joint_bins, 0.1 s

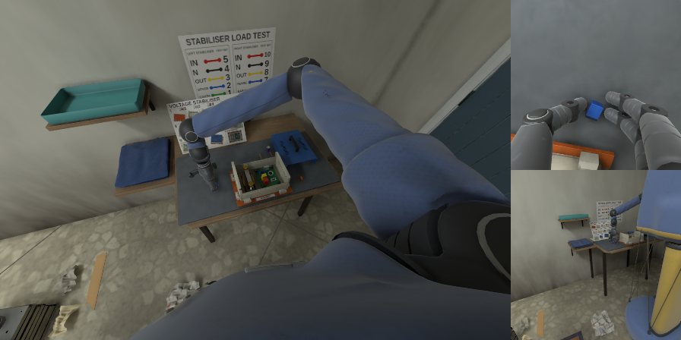R joints 85 15 -110 101 -70 -10 166, 662 53 815, 2 -1 -100, 99 17 2, 31, tips 0 -27 177, 15 26 178, -15 26 178. Torso joints 780. Base. Head -17 53. Camera 129 -25 1588, 58 -18 -80, -29 -96 0

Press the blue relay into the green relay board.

128 128 128 128 128 128 127 34 128 130 128 128 125 128 128 126 128 128 128 128 128 128 128
